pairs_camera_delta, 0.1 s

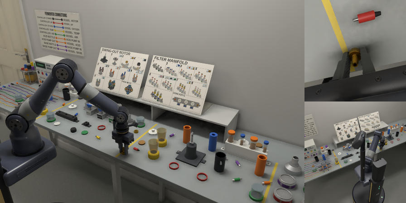R -153 267 1393, 0 90 43, 84 23 -49, 23. Base. Camera 853, -1 -90 -43

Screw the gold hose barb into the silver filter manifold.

position x=+0 y=-3 z=-2 rotation rx=+0.0 ry=+0.0 rz=-0.1 grip=-7 | base forward=+0 left=+0 turn_left=+0.0
